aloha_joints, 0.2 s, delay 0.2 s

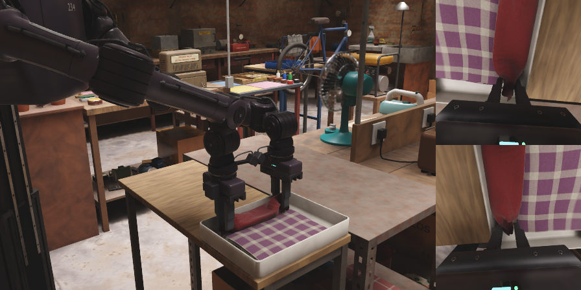R joints 72 6 -104 64 -68 -10 103, 490 -7 41, 1 0 -100, 71 -70 1, 24. L joints 42 -1 -11 40 -39 -79 -88, 623 124 42, 1 -1 -100, -71 70 -2, 24. Torso joints 882. Base. Camera 631 -893 526, -16 94 -30, 99 16 -3
[0.742, -0.019, -0.186, 0.700, -0.679, -1.376, -1.529, 0.22, 1.257, 0.105, -1.820, 1.123, -1.179, -0.175, 1.804, 0.22, 0.882, 0.000, 0.000, 0.000]

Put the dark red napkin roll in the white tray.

[0.700, -0.025, -0.115, 0.819, -0.752, -1.433, -1.492, 0.28, 1.296, 0.114, -1.805, 1.184, -1.235, -0.209, 1.853, 0.27, 0.882, 0.000, 0.000, 0.000]
